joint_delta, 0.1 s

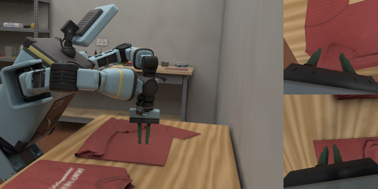R joints 139 48 -110 94 -79 82 -58, 551 -294 95, 0 0 -100, -98 -18 0, 16. L joints -30 133 67 110 107 -82 32, 484 234 145, 1 0 -100, -44 -90 -1, 60. Torso joints 342. Base. Camera 760 -1614 492, -16 97 -16, 98 17 5

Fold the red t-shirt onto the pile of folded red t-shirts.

R504505500511499501505500 L504496501509500499505500 B533500501
